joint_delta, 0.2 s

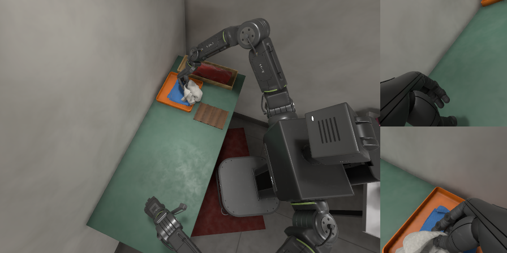R joints -26 134 -30 94 17 31 146, 445 -487 905, -10 49 -87, 90 -33 -29, 0, tips 12 32 105, 23 42 105, 4 44 106, -10 36 101, -23 40 92. L joints 108 37 -119 91 99 -35 8, 595 106 911, 0 0 -100, -72 69 0, 22, tips 13 -22 104, 18 -56 105, 3 -57 105, -10 -57 103, -23 -58 92. Torso joints 641. Base. Camera 457 124 1783, -2 -39 -92, -100 8 -1

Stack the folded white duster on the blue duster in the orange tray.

R443492533449501522510500t503524490i493488495m500491495r500500500l500500500 L500500500500500500500499t500500500i500499500m500500500r500500500l499500501 B500500500
